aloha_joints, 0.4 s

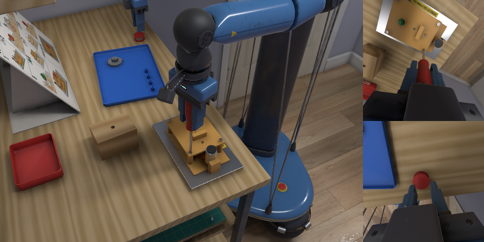R joints 101 -8 102 0 -94 -57, 20 -516 55, 0 0 -100, -69 -72 0, 30. L joints -39 39 58 0 -97 -168, 528 -145 175, 0 0 -100, 44 90 0, 27. Torso joints 841. Base. Camera 1045 14 723, -66 -23 -72, -34 94 0
[-0.678, 0.678, 1.018, -0.002, -1.697, -2.924, 0.28, 1.768, -0.138, 1.785, 0.000, -1.645, -1.003, 0.32, 0.841, 0.000, 0.000, 0.000]

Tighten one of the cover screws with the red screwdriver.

[-0.677, 0.676, 1.041, -0.002, -1.717, -2.346, 0.00, 1.768, -0.138, 1.786, 0.000, -1.645, -1.003, 0.32, 0.841, 0.000, 0.000, 0.000]
